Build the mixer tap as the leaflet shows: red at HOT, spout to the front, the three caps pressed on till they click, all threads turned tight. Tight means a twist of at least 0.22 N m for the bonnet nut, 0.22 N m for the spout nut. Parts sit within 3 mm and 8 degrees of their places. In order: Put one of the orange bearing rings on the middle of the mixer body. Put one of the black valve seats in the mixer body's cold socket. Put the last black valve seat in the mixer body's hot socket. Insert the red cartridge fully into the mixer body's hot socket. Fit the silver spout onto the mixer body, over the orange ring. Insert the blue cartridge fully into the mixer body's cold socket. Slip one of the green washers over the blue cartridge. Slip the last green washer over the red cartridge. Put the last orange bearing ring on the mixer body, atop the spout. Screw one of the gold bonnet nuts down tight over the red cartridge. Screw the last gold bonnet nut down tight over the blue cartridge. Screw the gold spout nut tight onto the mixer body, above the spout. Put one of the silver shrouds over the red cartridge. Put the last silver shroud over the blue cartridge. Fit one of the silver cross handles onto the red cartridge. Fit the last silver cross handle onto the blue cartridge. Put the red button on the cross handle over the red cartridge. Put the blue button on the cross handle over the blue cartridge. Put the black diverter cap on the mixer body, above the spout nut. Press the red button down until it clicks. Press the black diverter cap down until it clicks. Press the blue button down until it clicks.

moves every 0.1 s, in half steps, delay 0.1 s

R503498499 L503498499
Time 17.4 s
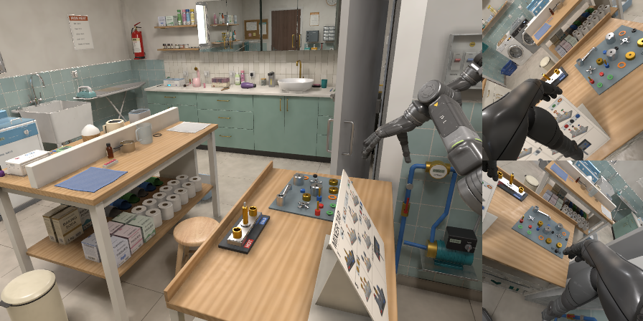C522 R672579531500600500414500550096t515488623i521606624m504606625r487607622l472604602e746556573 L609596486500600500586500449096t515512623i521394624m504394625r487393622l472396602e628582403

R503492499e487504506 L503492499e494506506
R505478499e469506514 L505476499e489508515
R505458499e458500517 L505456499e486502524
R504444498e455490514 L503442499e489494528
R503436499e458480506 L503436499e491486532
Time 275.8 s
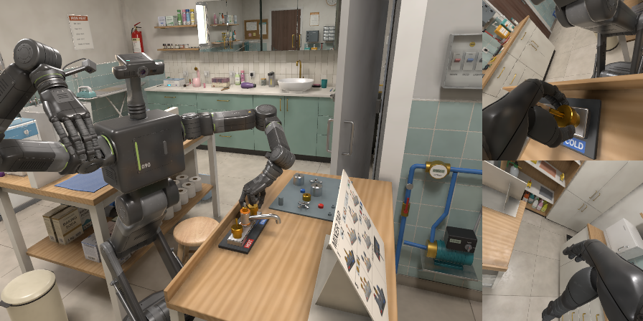C522 R409560425500600500572500431096t515488623i521606624m504606625r487607622l472604602e334565437 L505659525495600500600505496033t516477624i524429625m507429625r490458556l478458551e524592595

L498500499503622499500e500492383
L498500499501624498500e494482390
L498500499501618498500
L498500499503602499500e488486429
L497500501503578499500
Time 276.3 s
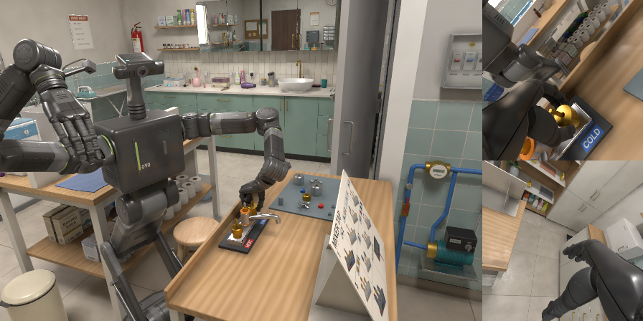C522 R409560424500600500572500431096t515488623i521606624m504606625r487607622l472604602e334565437 L505659524497600504559505419033t517477624i524429625m507429625r490458556l478458551e523590573

L499500502501546498500t499476493m499511497
L499500502
hold
hold
Lt499484496i499508498m500507498
L499498502t500496500i500502500m500502500
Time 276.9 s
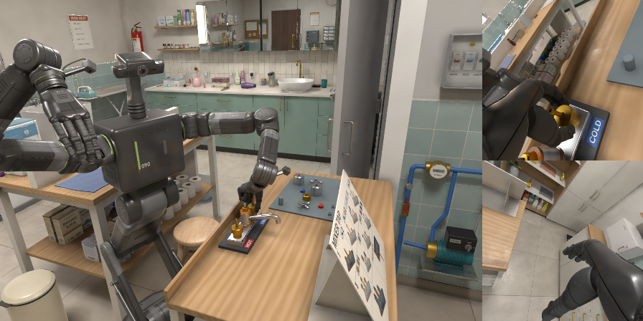C522 R409560424500600500572500431096t515488623i521606624m504606625r487607622l472604602e334565437 L505659524498600504547505412036t517479625i525428626m506427625r490458556l478458551e522589570

Lt500501500i500499500m500499500
Lt500501500i500499500m500499500
Lt500501500i500498500m500498500
L499498502501496498500t500502500i500498500m500498500
L499498502500474500500t499507500i500493500m500493500r500501502l500501501
L501498503500448500500t499507500i499494500m500495500r500503503l501503503
L502500504500416500500t499505500i499496500r500502506l501502505e510506552
L501500505500396500500t499501500r500501504
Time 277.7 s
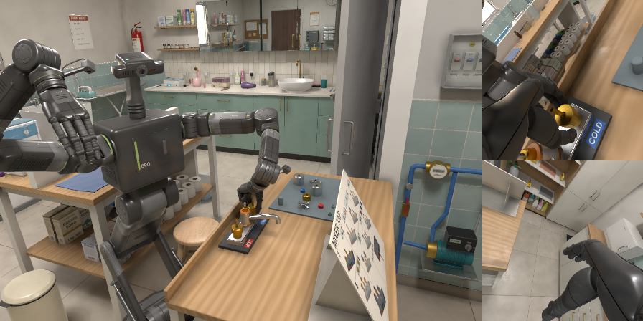C522 R408560424500600500572500431096t515488623i521606624m504606625r487607622l472604602e334565437 L505659524497600504564505424049t516485625i524421626m506421625r490460558l478461553e523590574

L502498504500384500500r500500503l500500502
L501496505498382499500r500500502l500500502e505504604
L501498505498380499500r500500502
L500498504498380499500r500500502e491494617
L498498503499380502500r500500502l500500502
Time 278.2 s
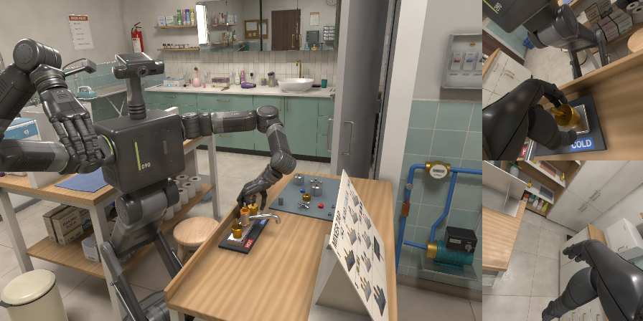C522 R409560424500600500572500431096t515488623i521606624m504606625r487607622l472604602e334565437 L506659524496600501600504507050t515486625i524421626m506421625r490460563l478461557e524591598

L498498503497382501500r500500502
L498498503498386499500e473496604
L498498503498392499500r500500501l501500501
L497498501500404500500
L497498501500418500500
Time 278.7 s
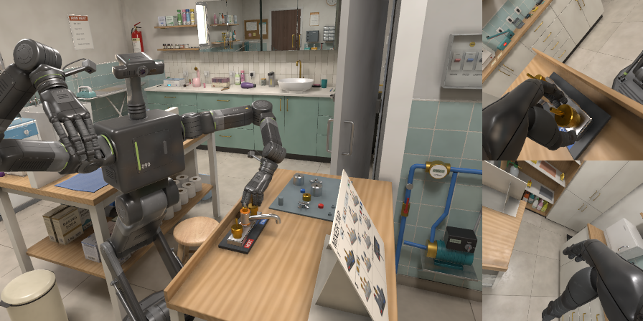C522 R409560425500600500572500431096t515488623i521606624m504606625r487607622l472604602e334565437 L506659525498600497554504584050t515486625i524421626m506421625r490460565l479461559e518590620

L498498499500426500500
L497498501500430500500
Re500500500 L497500501498430499500e491514520
L500500500500428500500
L500500500500426500500
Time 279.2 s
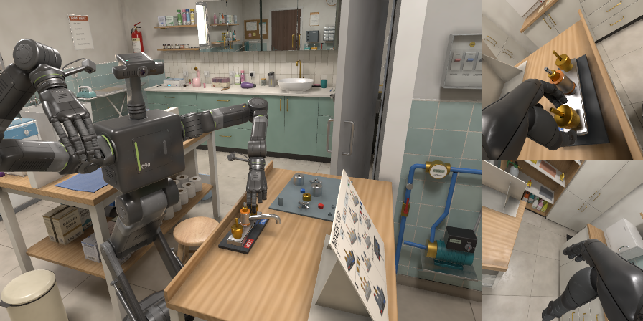C522 R409560425500600500572500431096t515488623i521606624m504606625r487607622l472604602e334565437 L505659525500600496492504600050t515486625i524421626m506421625r490460566l479461559e515591626

L501498498500418500500
L501498498498410499500
L502496497498400499500
L502496497498390499500e540504385
L500498496499382497500
